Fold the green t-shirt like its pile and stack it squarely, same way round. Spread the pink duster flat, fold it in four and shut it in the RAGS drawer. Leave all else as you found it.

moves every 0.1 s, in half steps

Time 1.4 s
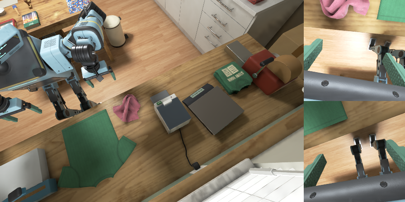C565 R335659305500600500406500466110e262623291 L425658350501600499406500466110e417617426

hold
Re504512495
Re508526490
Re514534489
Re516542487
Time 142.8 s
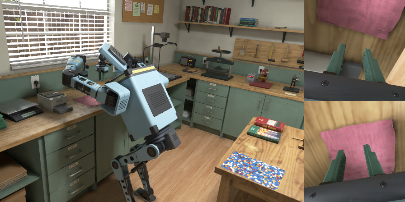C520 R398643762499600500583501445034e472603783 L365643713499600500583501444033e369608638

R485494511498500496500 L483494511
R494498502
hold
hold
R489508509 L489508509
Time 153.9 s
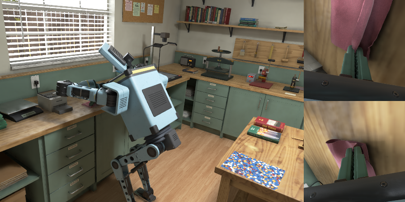C520 R420679747446576536563565458002e483619793 L388678699446576536563565458003e363624625

R506510496 L506510496502500502500
hold
hold
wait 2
R502498498500500500508 L500498500498500498510
R502496498498500498517 L500496500496500496517
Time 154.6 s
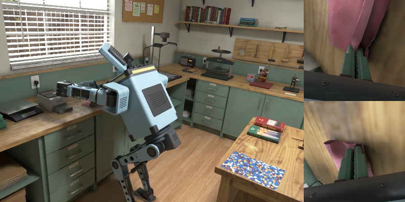C520 R420679746446576537563565458009e483620793 L388679698446576536563565457004e363625626

R502496498495502492500 L502496498496500494500
R504496498493502489508 L504496498493500490509
R504496498491500487500 L504496498491500487500
R504494500491500487500 L504496498491500485500
R504496498491500487500 L502496498491500487500
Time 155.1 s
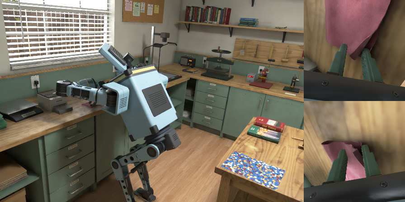C520 R421678745454583532569556454027e484618793 L389678698454583531569555453028e363624624

R504494498491500489505 L504494498491500489505
R504486498491500485500 L506486498491500485500
R504476498489500483500e508472497 L506476498489500483500e502480494
R502462498486500479500 L500462498486500479500e504470494
R498454502486500479500 L496452500486500479500
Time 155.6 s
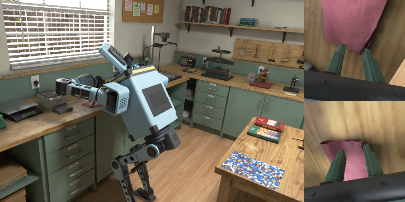C520 R422673745468592522576539449032e486613793 L390672697467592522576539448033e363619623

R490454503486500481500 L488454499488500481500
R486460503489500485500 L482460495489500485500
R484462501491500487500 L477464494489500487500
R482464501491500487500 L477464494491500487500
R482464503491500485500 L477464494491500487500
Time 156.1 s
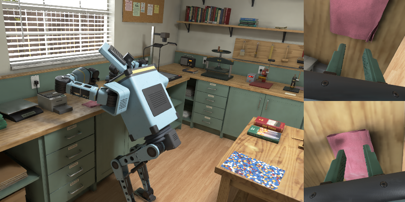C520 R419661745482598512581522445032e484608791 L385661696482598512581521445033e363615620

R482462503491500487500 L476464496491500487500
R474458500491500487500 L472460500491498485500
R465458495491500485500 L470456504489498485500
R461458491491500485500 L470456506489500487500
R461458493491500487500 L473458508491500487500
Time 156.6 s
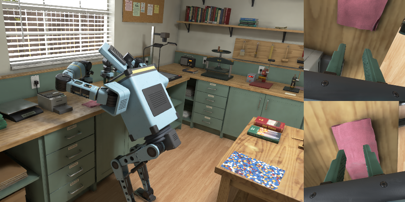C520 R411650745496600503583505444032e476604786 L378650696496600502583504444033e364612621

R478474496495500492500 L482474503495500492500
R494492498 L494492500498500498500
R500500500500500500500
R500500502
hold
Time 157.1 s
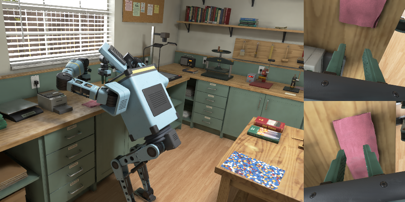C520 R408646744500600500583500444032e472603784 L376646697500600500583500444033e365611623

R500500500 L500500498500500500503
R495500492500492500500 L495496490502500502500e501490486
R491500487500484500500e489494491 L490492481e500490476
R488502481502480500500 L488490473502500504500
R488502479502478502500 L488488469502500504500
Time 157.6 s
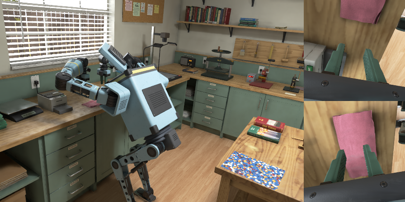C520 R406646742500600501588500453032e470603782 L374645693498600501583502444036e365609618

R486504477500476502500 L487488467502500504500
R486502477500474500500 L487488467502500504504
R484504475502472500500 L485488465502500504500
R484506473502470502500 L485486465502500504500
R484506471500470502500 L485486463502500506500
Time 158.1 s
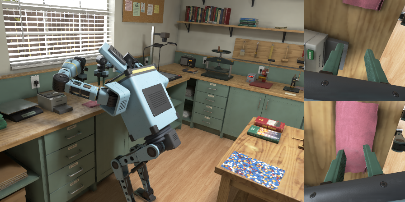C520 R402648735499600502597502477032e465604778 L370641684494600504583507444040e364609608

R484508471500470500500 L485488461504500506503
R482508471502468500500 L485488459504500504500
R482508469502468502500 L485488461502500504500
R481508467500466502500 L487490461502500506500
R479510468500466500500 L487490461504500506504e510496453
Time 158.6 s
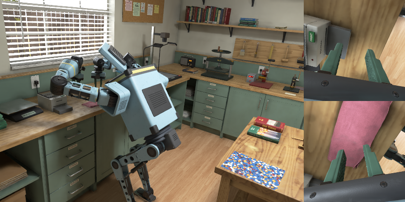C520 R397650727497600502600503507032e458606773 L366638673489599507582513445043e365610597

R479512466502466500500 L487492459504500506500e510502453
R479512466502466502500 L487492459505500508500e511506455
R477516466502466502500 L487492463505500508500e511506459
R477518466502468500500 L489490465504500506504e513502461
R479520464502468500500 L491492463504500506500
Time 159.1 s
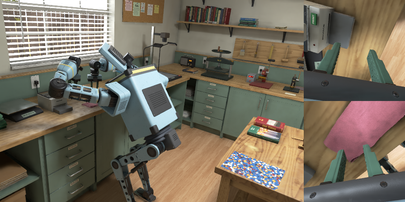C520 R391654717496600503592502539032e451608765 L363636662483598512581521445051e369611584

R479520464502468502500 L491494463505500508500
R479524466502468502500 L491494465505500508500
R480526470502468500500 L491494467504500506504
R482526471502470500500 L489496467504500506500
R484528471502472502500e484510477 L489498467502500506500
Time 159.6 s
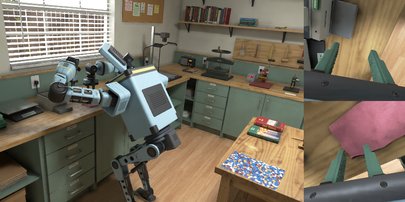C520 R386660708495600503576501565032e445612758 L360634652477596516580528446055e373614573

R486530475502474502500e486506479 L491498467502500506500
R486530479502476500500e489512483 L491498467504500506504
R488536481502480500500 L492500469504500506500
R489542483500484500500 L492502471504500506500
R491544487500486500500 L492500475504500506500
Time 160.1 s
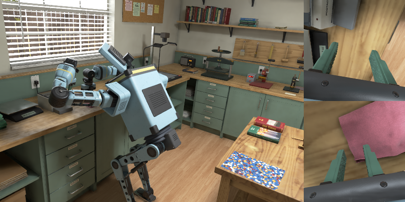C520 R382670702494600504561500579032e441616753 L358634643471594520578535448059e378617564

R493538490502488500500 L494500476502500506500
R497524492 L497500486
R500508498500498500500 L500500496500500502503
R500500500 L500500500
hold
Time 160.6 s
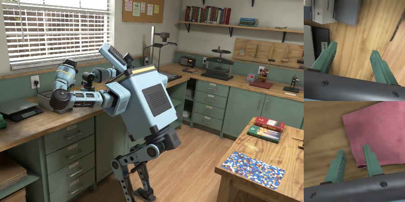C520 R381675701494600504556500583032e440619751 L357634640468593521577538448062e381619560

hold
hold
R500506502
R500516504
R500526506
R500530506
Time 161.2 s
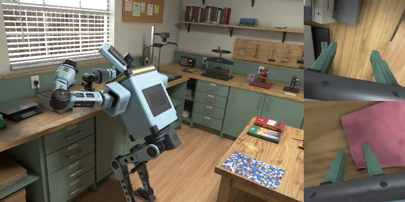C520 R381678701494600504556500583032e440621752 L357634640468593521577538448062e381619560

R500530504
R500528504500498500500
R500522504
R500514504
hold
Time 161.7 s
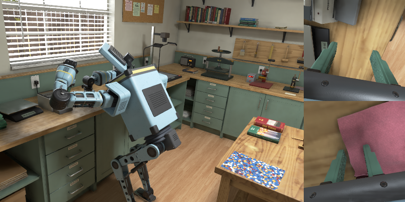C520 R381683702494600504556500583032e440624753 L357634640468593521577538448062e381619560

R500510502
R500508502
hold
R500506502
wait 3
R502506504498500500496
R502506506
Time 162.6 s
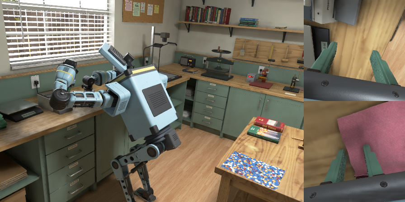C520 R381683702494600504556500583030e440624753 L357634640468593521577538448062e381619560

R502506506500500500493
R502506506
R502506506500500500494
R504506506
R504506506500500500495
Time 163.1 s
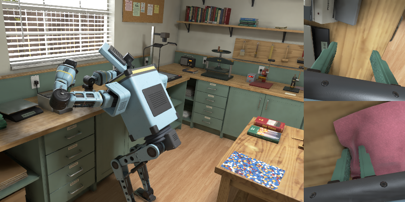C520 R382683704494600504556500583016e441624754 L357634640468593521577538448062e381619560

R504506506
R502506506500500500497
R502506506
R502506506500500500495
R502506506
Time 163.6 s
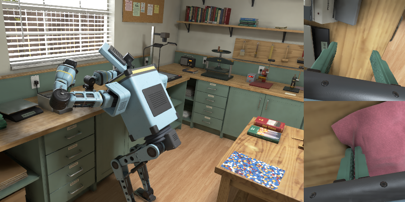C520 R383683705494600504556500583004e441624756 L357634640468593521577538448062e381619560

R502506504
hold
hold
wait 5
R502496504498500500500
R504486506496502502500
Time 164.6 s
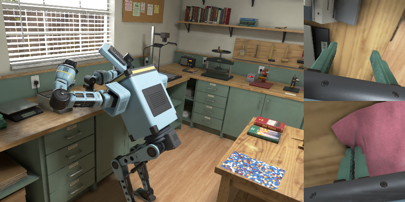C520 R384682706494600503556501583004e442624756 L357634640468593521577538448062e381619560

R504478506494502504500
R504472504494500504500
R504470506494500504500
R507468510492500505500
R509468513490500505500
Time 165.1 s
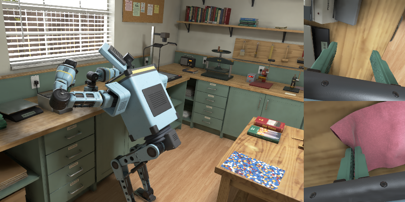C520 R385674708489599497556509582004e445621762 L357634640468593521577538448062e381619560

R509468515490500505500
R509470517490500505500
R511472517490500507500
R514474521490500507500
R514474523489500507500
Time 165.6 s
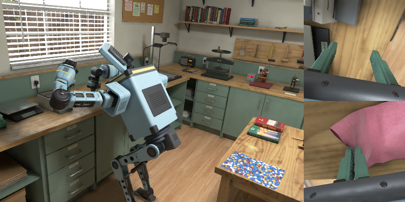C520 R388666713483598488555519581004e452619771 L357634640468593521577538448062e381619560

R516476525489500507500
R518480527489500507500
R516484527489500507500
R516488527489500507500
R516492525489500507500
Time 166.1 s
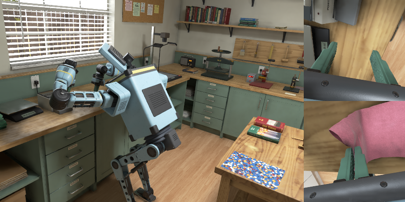C520 R393662720477595478553532579004e462621781 L357634640468593521577538448062e381619560

R516494523490500507500
R516494523490500507500
R516494523490500507500
R514496521492500505500e536504523
R512498519492500505500
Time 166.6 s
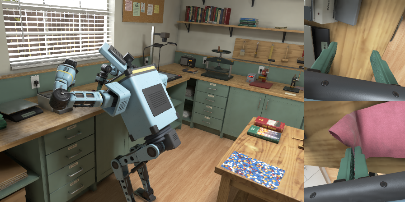C520 R397660726471591470551541576004e472624788 L357634640468593521577538448062e381619560

hold
hold
R500498500
hold
hold
hold
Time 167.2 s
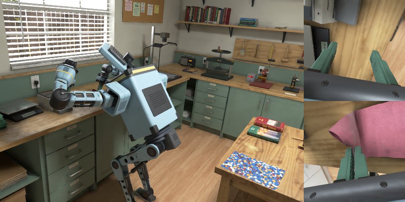C520 R398660727471590469551542575004e474625789 L357634640468593521577538448062e381618560

R505502508498500502500
R509504515494500504500
R514506519492500505500
R514508521492500505500
R514510521492500505500
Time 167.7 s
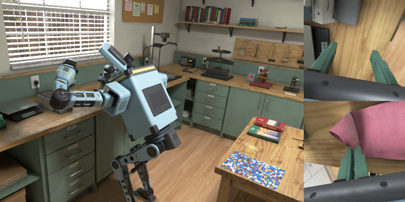C520 R400662731468588465549547573004e480628793 L357634640468593521577538448062e381618560

R514510521492500505500
R516512523490500507500
R516514523490500507500
R516516523490500507500
R514518523492500507500
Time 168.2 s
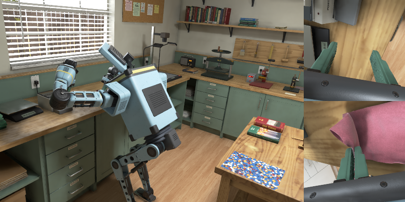C520 R405665737463583458546556569004e491634797 L357634640468593521577538448062e381618560

R514520521492500505500
R514522521490500505500
R514522521490500507500
R514524521492500507500
R511524517492500505500
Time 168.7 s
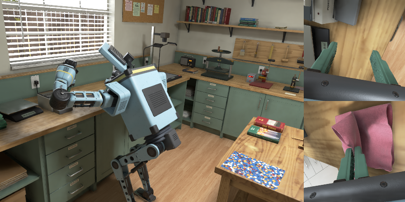C520 R408671743458577452543563564004e501639799 L357634640468593521577538448062e381618560

R511522515492500505500
R509520517494500504500
R509518515494500504500
R509518511494500502500
R507516511494500502500
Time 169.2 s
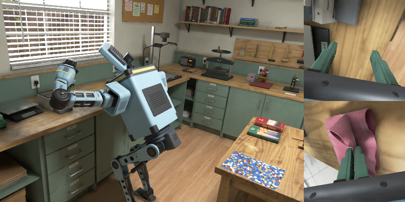C520 R411677747456573447541568560004e508643799 L357634640468593521577538448062e381618560

hold
R502502502
hold
R500500500
hold
R500500500500500500510
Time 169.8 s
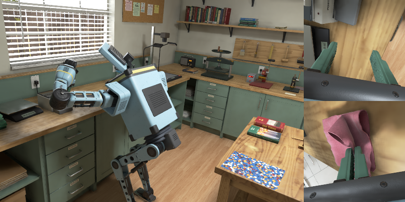C520 R412678748455572446540570560004e510644799 L357634640468593521577538448062e381618560

R500498500500500500507
R500496502500500500508
R502498504504500498500
R502500504508500495506
R504500506511500493500e490482503
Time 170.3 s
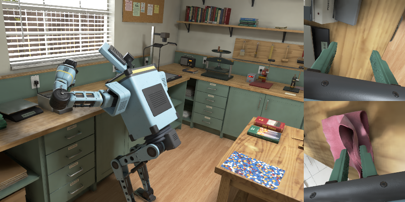C520 R412677748457574448541567561021e509643799 L357634640468593521577538448062e381618560

R507502510513500491500
R509502513515500489500
R511502515515500489500
R512502519517500489500
R512502519519500488500
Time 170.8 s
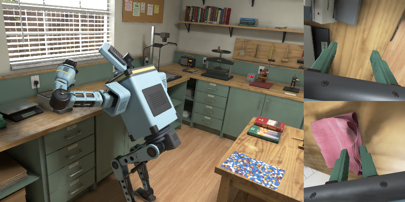C520 R415678752464584460547553570021e506639799 L357634640468593521577538448062e381619560

R512502519519500488500
R514498519519500486500
R511492517519500486500
R509486513519500486505
R508472505521500484500
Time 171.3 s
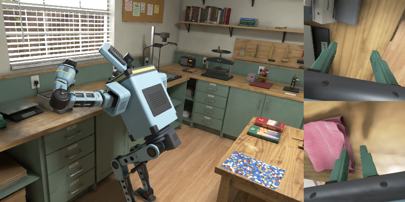C520 R418676757475594476553534578026e502634799 L357634640468593521577538448062e381619560

R508456493521498482505
R500446476521498480500e439448485
R491440459521500480500
R483440441519500482500
R480446429515500483503
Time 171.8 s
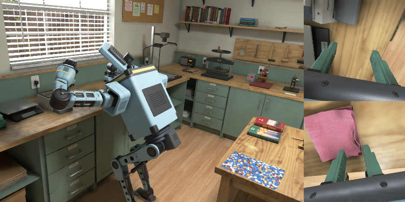C520 R417662748492600494556509582031e484621794 L357634640468593521577538448062e381618560

R476454428511500487500
R477464432507498491500
R480476445
R485486463500500498500
R492494481
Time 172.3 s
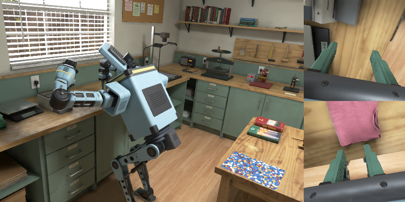C520 R411653732500600500556500583034e467613783 L357634640468593521577538448062e381618560

hold
hold
hold
R488512499
R476524496502500502500
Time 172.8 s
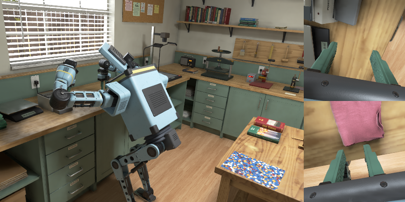C520 R409654731500600500556500583034e466614782 L357634640468593521577538448062e381618560

R469534494e481510487
R469538494502500504500e483508489
R472542496
R474544496502500504500
R478546498
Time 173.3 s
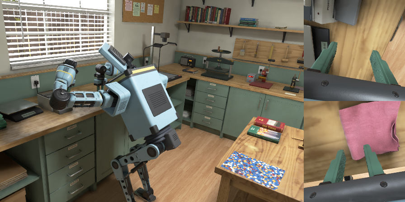C520 R401666730497600502556500583034e461618779 L357634640468593521577538448062e381619560

R482546499
R486542501
R492536501
R496520500
hold
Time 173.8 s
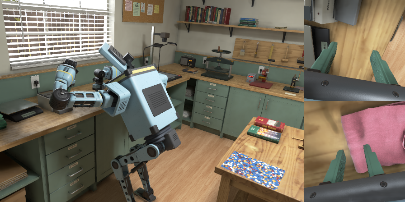C520 R399674730497600502556500583034e459623778 L357634640468593521577538448062e381619560

hold
R500502500
R500512500
R500524500
R500532500
R500532500498500500500
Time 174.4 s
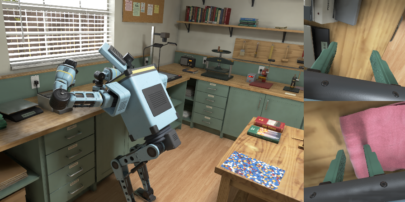C520 R399680730497600502556500583034e459626778 L357634640468593521577538448062e381619560

R500530500
R500528500
R502520500
R502516500
R502512500
R502510500
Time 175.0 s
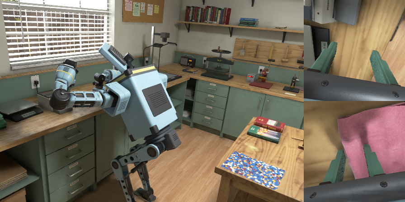C520 R399683730497600502556500583034e459628778 L357634640468593521577538448062e381619560

R502508500
hold
R500506500
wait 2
R502506500500500500495
R504506502
R504506504498500500493
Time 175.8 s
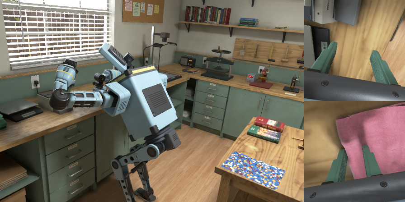C520 R399683731497600502556500583023e459628779 L357634640468593521577538448062e381619560

R504506506
R504506504500500500496
R504506506
R502506506500500500494
R504506506
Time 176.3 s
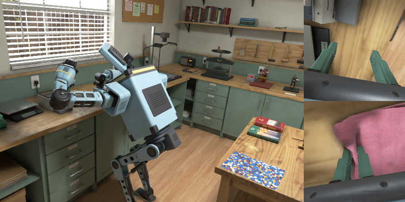C520 R400683732497600502556500583013e460628780 L357634640468593521577538448062e381619560

R504508506500500498496
R504506506
R504506506500500500495
R505506508500500500495
hold
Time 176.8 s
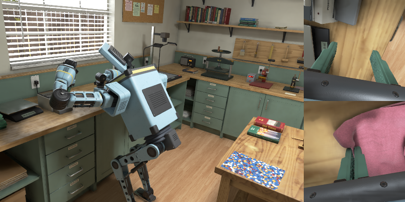C520 R401683733497600502556500583003e461628781 L357634640468593521577538448062e381619560

hold
hold
R500508502500500500490
hold
R502506502
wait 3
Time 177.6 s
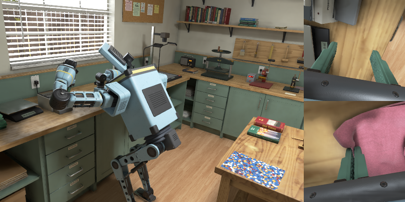C520 R401683733496600502556501583003e462628781 L357634640468593521577538448062e381619560

R500496502502500496500 L497500512502500504500
R502484504506500496500 L496500524507500508500
R502474504506498496500 L497500532509500509500
R502468504506498496500 L497500532509500511500
R502466506506500496500 L497500534509500511500
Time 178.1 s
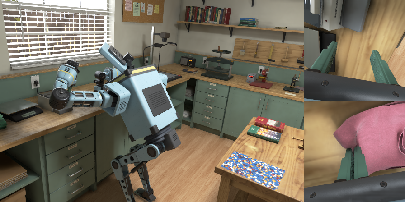C520 R401678734500600505555496583003e460625780 L356634646462589526574546450062e379618562

R502464506506500496500 L499500538509500511500
R505462508506500496500 L499500542509500513500
R507462510506500498500 L499500544509500515500
R509462511506500498500 L499500544509500515500
R511462515506500496500 L500500546511500515500e488492523
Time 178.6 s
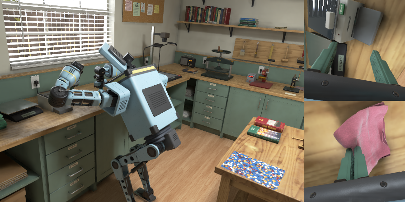C520 R403668736503599510555490583003e460619779 L356634658451581533567559455062e375618568

R511460517 L502500546511500515500e488492523
R513458517504500498500e514460503 L501498544511500515500e486498523
R513460517504500498500e516450501 L503500540511500515500e488500523
R511460515e516458501 L503500538509500515500
R511462513502500498500 L503500536509500513500
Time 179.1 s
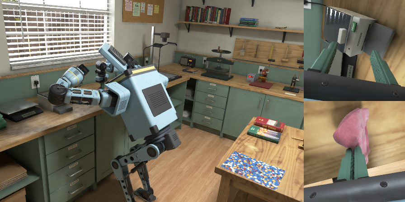C520 R406657740505599513555486582003e464609779 L356634669440569540558572462062e372616575

R513460515e518468503 L503500534509502511500
R513462513e522462502 L503502532507502511500
R511462513e520468502 L502500530507500511500
R511466513e516478503 L502500528507500511500
R511468513 L502502524507500510500
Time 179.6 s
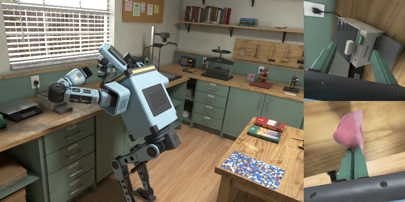C520 R409646744506599514555486582003e469601780 L357634678433559545549581467062e369617582

R511470511 L502500522507500510500
R511470511 L502498520507500510500
R511474509 L503500518507500508500
R509478509 L503500514505500508500
R504488506
